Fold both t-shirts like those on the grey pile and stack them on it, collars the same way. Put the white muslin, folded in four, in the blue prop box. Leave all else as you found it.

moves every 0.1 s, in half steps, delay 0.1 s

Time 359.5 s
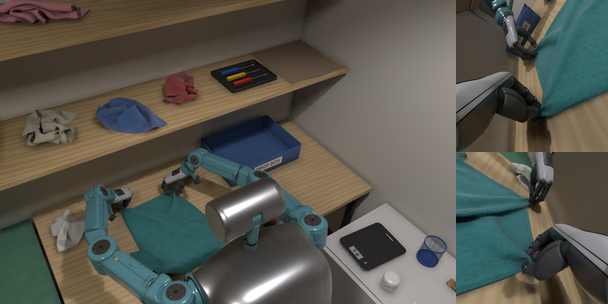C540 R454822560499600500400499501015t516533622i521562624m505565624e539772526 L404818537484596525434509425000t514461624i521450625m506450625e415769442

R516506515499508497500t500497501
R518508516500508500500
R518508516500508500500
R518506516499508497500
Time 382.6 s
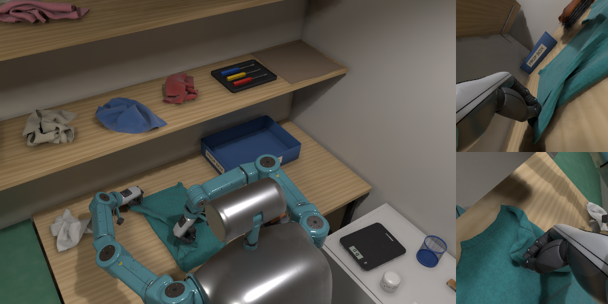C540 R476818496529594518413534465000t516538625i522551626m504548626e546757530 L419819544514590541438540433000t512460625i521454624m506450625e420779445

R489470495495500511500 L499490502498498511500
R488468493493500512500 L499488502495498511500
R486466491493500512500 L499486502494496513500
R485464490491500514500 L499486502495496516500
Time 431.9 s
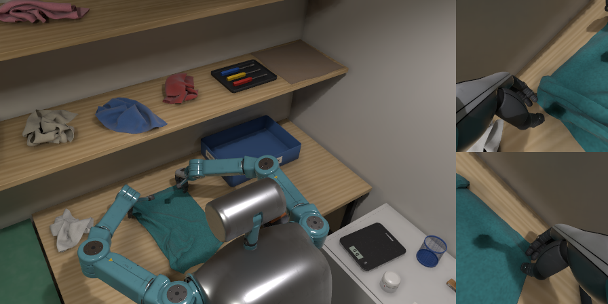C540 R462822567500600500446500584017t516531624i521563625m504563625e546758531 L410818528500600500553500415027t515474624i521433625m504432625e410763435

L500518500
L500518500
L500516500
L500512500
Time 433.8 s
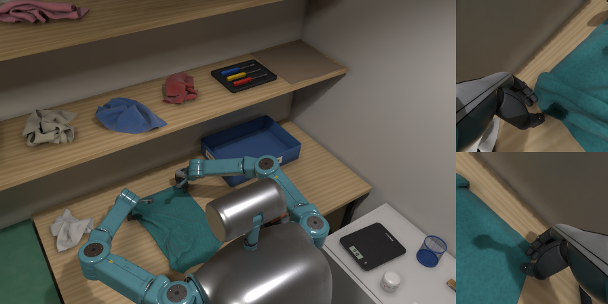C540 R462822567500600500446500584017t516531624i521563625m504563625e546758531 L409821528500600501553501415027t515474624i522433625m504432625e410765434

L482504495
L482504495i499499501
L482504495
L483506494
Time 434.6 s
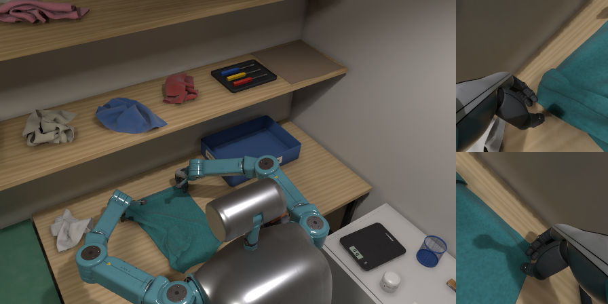C540 R462822567500600500446500584017t516531624i521563625m504563625e546758531 L402822526500600501553501415027t515474624i521432626m504432625e408765432

hold
Li500499499
hold
L499502502498500499500
Li500501500
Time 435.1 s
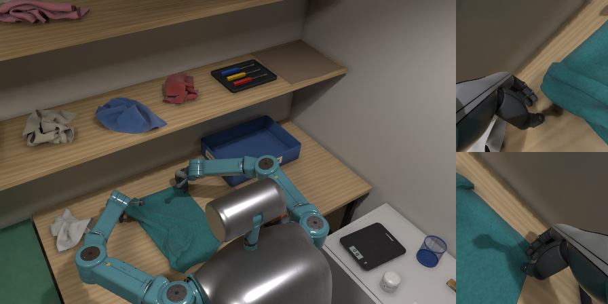C540 R462822567500600500446500584017t516531624i521563625m504563625e546758531 L401822525500600500553500415027t515474624i521431625m504432625e408766432

L500498504498500503500
L500494507498500506500
L504492509498500506500
L504492509496500507500
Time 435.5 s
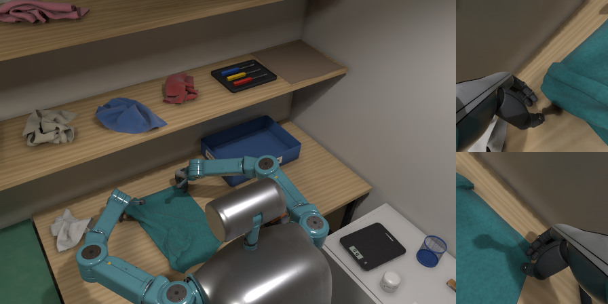C540 R462822567500600500446500584017t516531624i521563625m504563625e546758531 L401821526498600499553500415027t515474624i521432625m504432625e409765433

L505492510496500507500
L505494510497500508500
L505496510497500508500
L505498510498500506500
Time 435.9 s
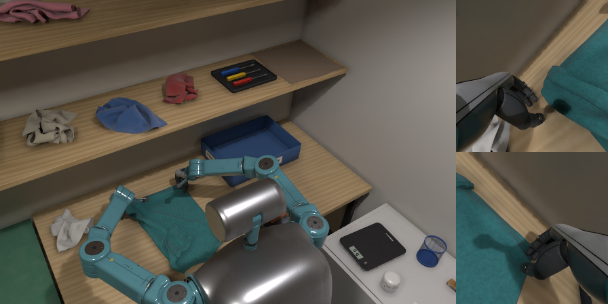C540 R462822567500600500446500584017t516531624i521563625m504563625e546758531 L402820528493600497553501415027t515474624i521432625m504432625e410764436

L505500510498500503500
L508502510498500503500
L509500508
L509500508
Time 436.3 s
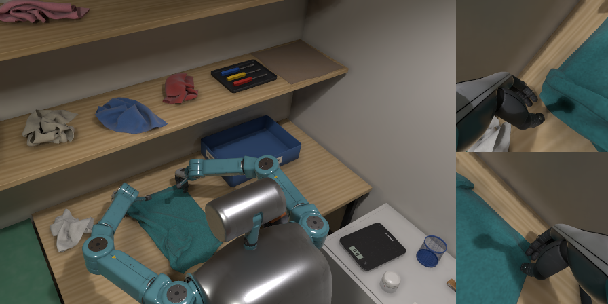C540 R462822567500600500446500584017t516531624i521563625m504563625e546758531 L403819530490599495553501415027t515474624i521432625m504432625e412764439

L508500510
L509502508499500502500
L509502508
L509500508499500502500
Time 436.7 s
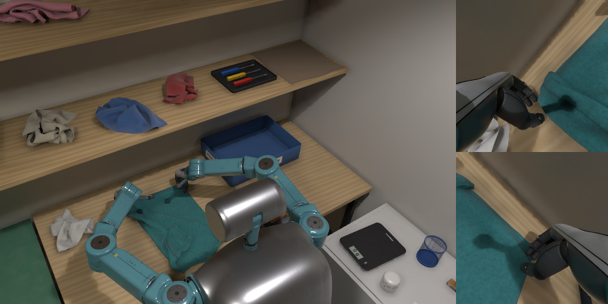C540 R462822567500600500446500584017t516531624i521563625m504563625e546758531 L405819531489599495553501415027t515474624i521432625m504432625e414764441

L509500508499500502500
L510500506
L510502506499500502500
L509502508
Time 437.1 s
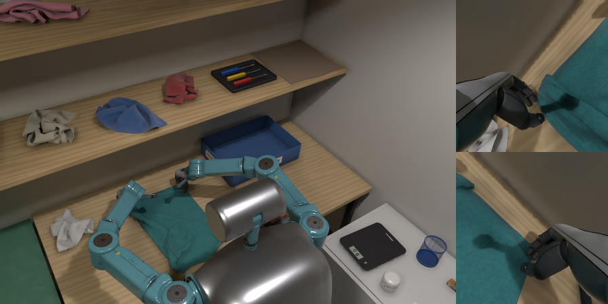C540 R462822567500600500446500584017t516531624i521563625m504563625e546758531 L407819533488599494553501415027t515474624i521432625m504432625e415764443

L509500508499500502500
L509500508
L509500508501500503500
L509502508
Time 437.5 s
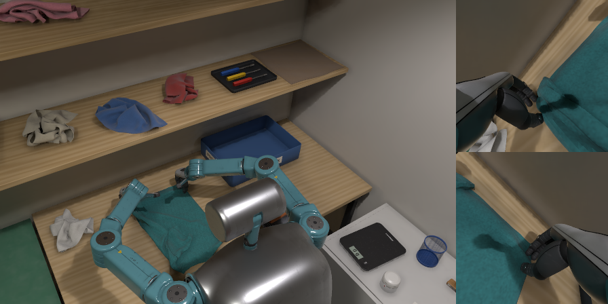C540 R462822567500600500446500584017t516531624i521563625m504563625e546758531 L409819534487599494553502415027t515474624i521432625m504432625e416764445

L512502507499500502500
L512500507
L509500508499500502500
L507500507
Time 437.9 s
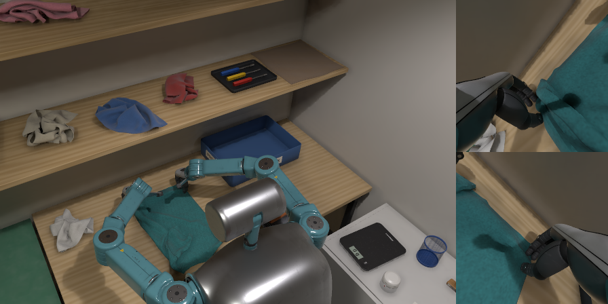C540 R462822567500600500446500584017t516531624i521563625m504563625e546758531 L412819536485599493553502415027t515474624i521432625m504432625e418764446

L509500508499500502500e510492511
L509500508
L509500508499500502500
L510502506
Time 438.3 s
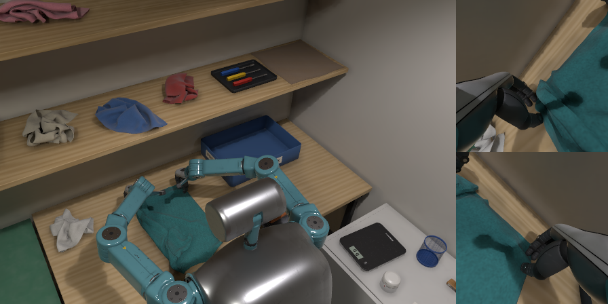C540 R462822567500600500446500584017t516531624i521563625m504563625e546758531 L413819537484598493553502415027t515474624i521432625m504432625e420763448

L509500508499500502500
L509500508
L509500508501500503500
L510502506
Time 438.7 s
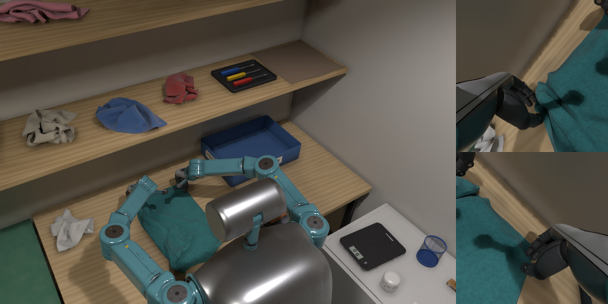C540 R462822567500600500446500584017t516531624i521563625m504563625e546758531 L415819539483598492553502415027t515474624i521432625m504432625e422763450

L510502506499500502500
L510500506
L507500504
hold
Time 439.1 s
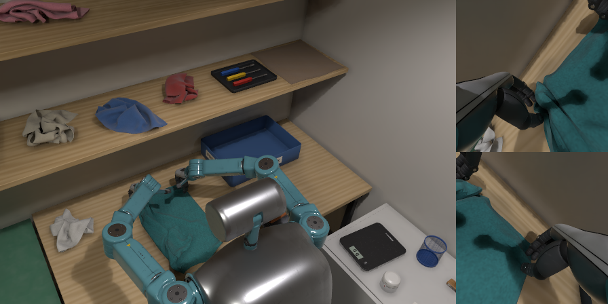C540 R462822567500600500446500584017t516531624i521563625m504563625e546758531 L417819540482598492553503415027t515474624i521432625m504432625e423763452

hold
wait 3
L497488501502500497500
L494476498504500493500
L492474497505500489500
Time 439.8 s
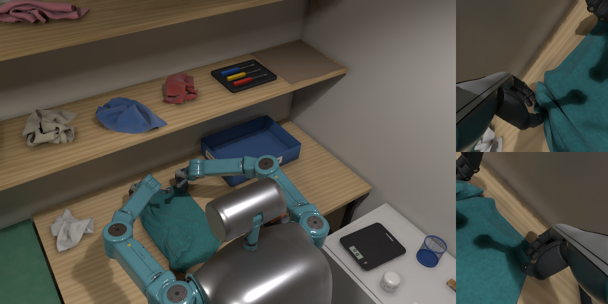C540 R462822567500600500446500584017t516531624i521563625m504563625e546758531 L418818540483598492553503415027t515474624i521432625m504432625e423763452

L496480500506500487500
L503488502507502485500
L510496506507500485500
L518504509506500487500
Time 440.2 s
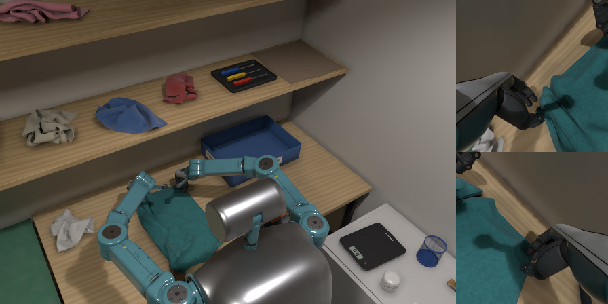C540 R462822567500600500446500584017t516531624i521563625m504563625e546758531 L418813540492600497553502415027t515474624i521432625m504432625e420762449

L521506511505500489500
L514504509
hold
hold
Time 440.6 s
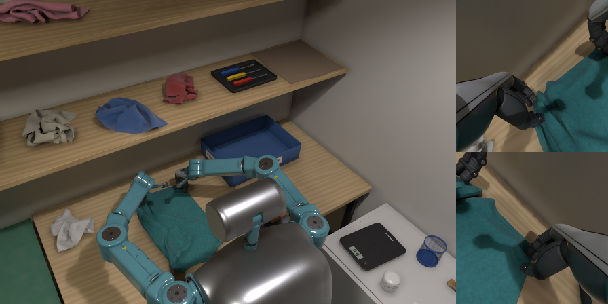C540 R462822567500600500446500584017t516531624i521563625m504563625e546758531 L421814542499600500553501415027t515474624i521432625m504432625e420763449

L500502500
hold
L500510500
L500518500
L499522502
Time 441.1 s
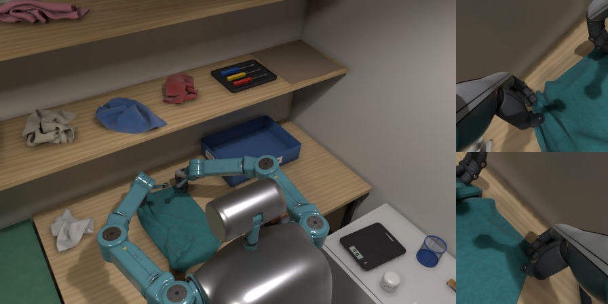C540 R462822567500600500446500584017t516531624i521563625m504563625e546758531 L421815542499600500553500415027t515474624i521432625m504432625e421764449

L499520502
L500520500
L500520500
L500522500
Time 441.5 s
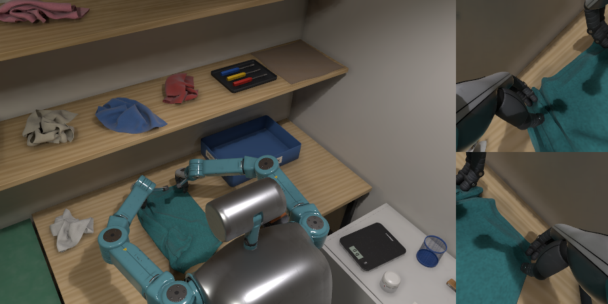C540 R462822567500600500446500584017t516531624i521563625m504563625e546758531 L421820542499600500553501415027t515474624i521432625m504432625e421766449

L499520502
L500512500
L500510500i500499501
L500508500
L500506500
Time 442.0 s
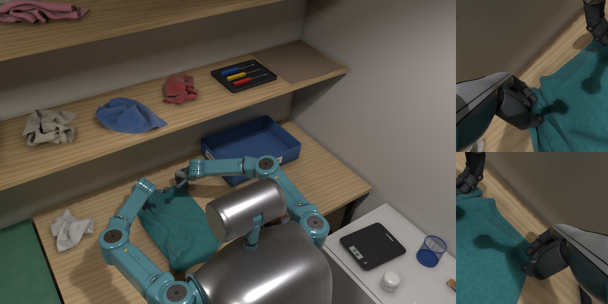C540 R462822567500600500446499584017t516531624i521563625m504563625e546758531 L421821542499600501553501415026t515475624i521433625m504433625e421767449

Lt501499500
L500506500
Li501498500m500499501
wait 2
L498504499498500499500
L495504497
L492506495
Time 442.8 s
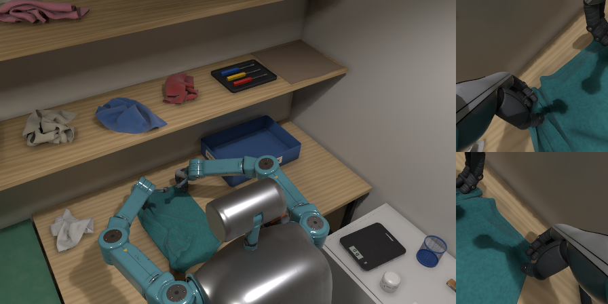C540 R462822567500600500446500584017t516531624i521563625m504563625e546758531 L421821542500600500553501415026t515474624i522432625m504432626e421767449

L490506494
L488506493i499499501
L488506490498500499500
L488506490
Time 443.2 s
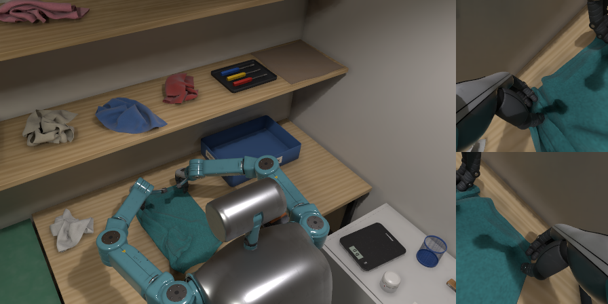C540 R462822567500600500446500584017t516531624i521563625m504563625e546758531 L420821541500600501553501415026t516474624i521432626m504432626e420767448

L486506491
L488506493t499500500
L489508491
hold
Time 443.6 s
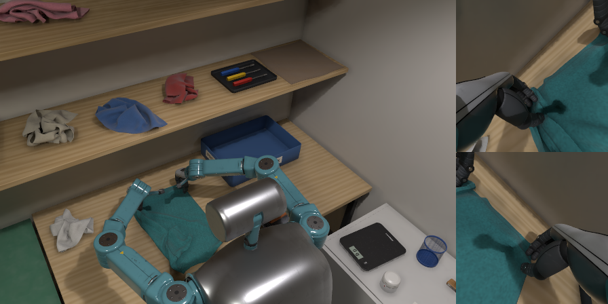C540 R462822567500600500446500584017t516531624i521563625m504563625e546758531 L418821539500600501553500415026t516474624i521432626m504432626e418767446

L495506497
hold
Li500500499m500500499
hold
L498496499496502500500i500501500m500502500
L501474498496504500500t500499499m499500500
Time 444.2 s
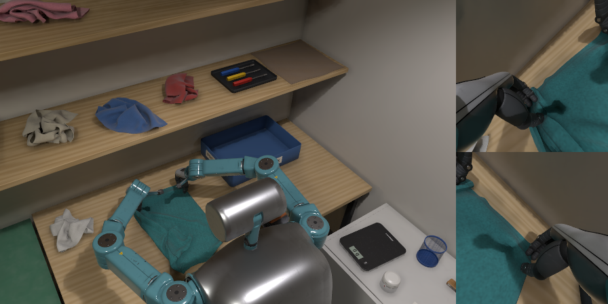C540 R462822567500600500446500584017t516531624i521563625m504563625e546758531 L417821539500600500553500415026t515473624i521432625m504432625e418767445

L503458499498506499500t500494499i500503500m500501500
L506458499500508500500t501490498i500506498m500502499
L511468498500514500500t500501501i500501500m500500501
L519476496500520500500i500498501m500500501
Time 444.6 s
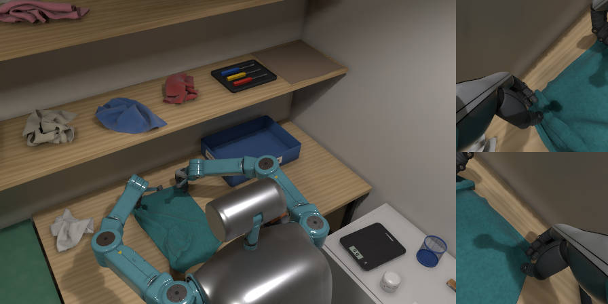C540 R462822567500600500446500584017t516531624i521563625m504563625e546758531 L418814538500600499549499413019t515468623i521435625m504434625e417764445

L529480492500522500500i500497501
L538484489500524500500
L547486485498526499500t500501500
L557486481498528499500e492490490
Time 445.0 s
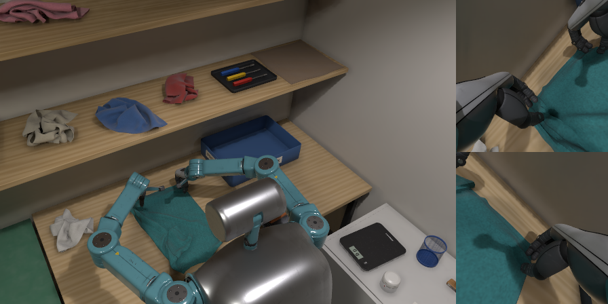C540 R462822567500600500446500584017t516531624i521563625m504563625e546758531 L424809536500600499535499406023t515472625i521434626m504434626e415762443

L565486480500528500500e492488490
L570488478500528500500
L575494479498528499500
L577494480498530499500
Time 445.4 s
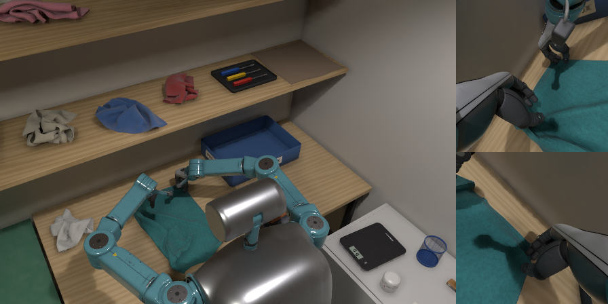C540 R462822567500600500446500584017t516531624i521563625m504563625e546758531 L437806532499600499515499401024t515472625i521433626m504434626e413761441

L577496483498530499500
L575498486498530499500
L575500490500528500500
L578502493501528498500
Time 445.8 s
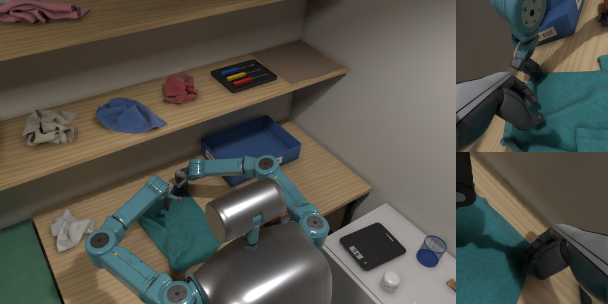C540 R462822567500600500446500584017t516531624i521563625m504563625e546758531 L454805528499600498493498400024t515473625i521433626m504434626e415761442

L597502493501532498500e524496529
L612500495501536503500
L620500498502538508500
L607496503500534514500i501500500
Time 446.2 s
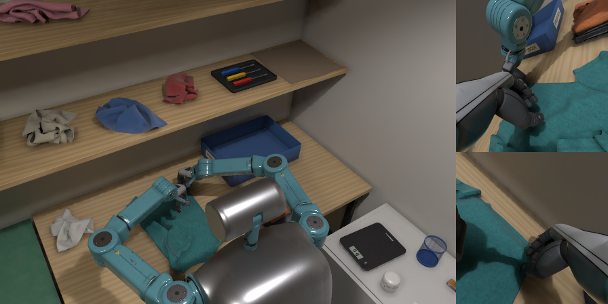C540 R464821568488599498439494579018t516530624i521564625m504563625e555759534 L468806526505600499476500403024t515473625i521433626m504434626e417763445

Rt499496500i500504500m500504500 L585498504497530512500
Rt500495500m500505500 L577506501498526506500
Rt501494501i500505501m500505501 L573506501501524503500
Rt501494501i500504501m500502501 L566506501500524500500
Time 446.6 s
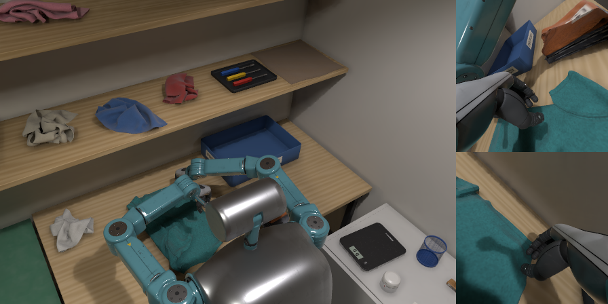C540 R462822567498600499445500584022t515529624i521565625m504566625e547758531 L488806527499600499456499410024t515473625i522433626m504434626e426762455

L557506500500524500500
Rm500499500 L549508500500522500500e526500519
Rt500496501i501503501 L542510498500518500500
L534516498500514500500
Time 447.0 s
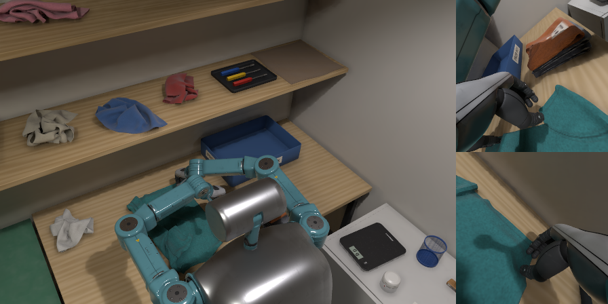C540 R462822567500600500446500584026t515527624i521567625m504568625e546758531 L501807527499600499441498419024t515473625i522433626m504434626e433763460

Ri500504500 L527528498500512500500
L522540499500510500500
L514536500
L507520500501502498500
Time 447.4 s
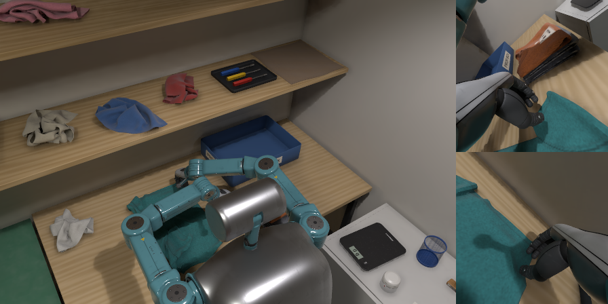C540 R462822567500600500446500584027t515526624i521568625m504567625e546758531 L507813526498600499434498425024t515473625i522433626m504434626e437766462

hold
Ri500501501
hold
hold
hold
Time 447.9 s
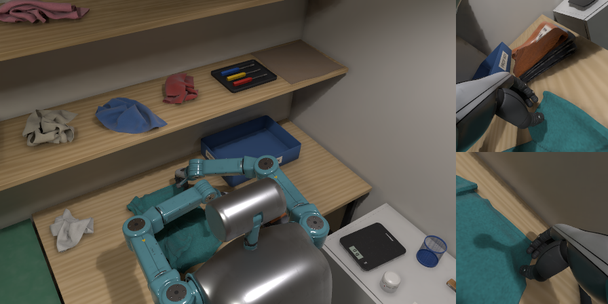C540 R462822567500600500446500584027t515526624i521568626m504567625e546758531 L508815526499600500433499426024t515473625i522433626m504434626e437768462

Rt500496500i501501500 L501504498
L503512495
L506518494
L506520494
Rt500497501 L506516494
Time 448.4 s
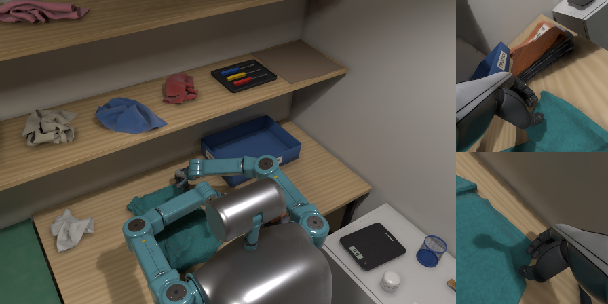C540 R462822567500600501446500584027t515525624i522568625m504567625e546758531 L509817525499600500433499426024t515473625i522433626m504434626e437769462

L506514494
Ri500501501 L506516494
Rt500497501 L507518493
L506516494
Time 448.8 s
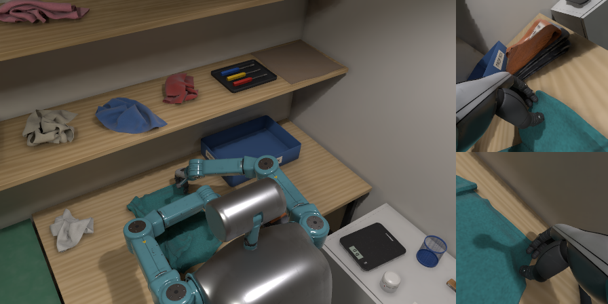C540 R462822567500600500446500584027t515526624i522568625m504567625e546758531 L510821524499600500433499426024t515473625i522433626m504434626e438771462

Ri499501500 L502512497i499500500
Lm500499500
Rt500498500 L498508499
Li500499500
